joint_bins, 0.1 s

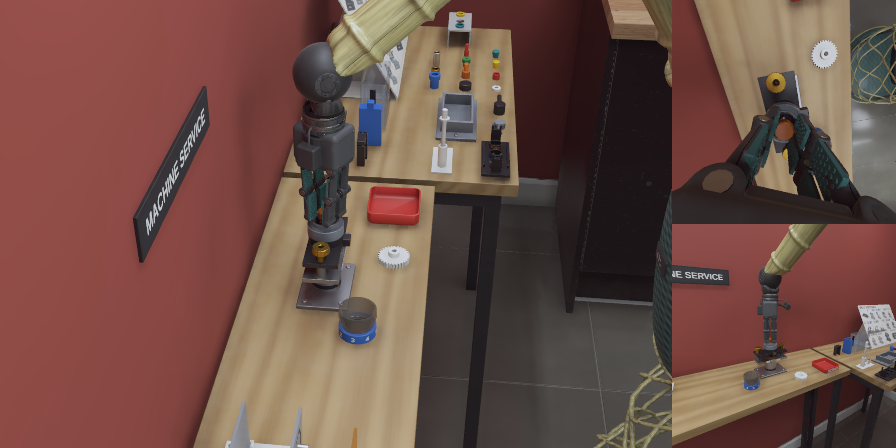R joints 153 -9 13 100 2 -51 135, 720 -31 159, 0 -1 -100, -87 50 0, 22. Torso joints 497. Camera 586 1256 1002, 8 -83 -56, -100 -9 -1

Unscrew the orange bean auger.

126 136 136 128 113 128 96 40 128
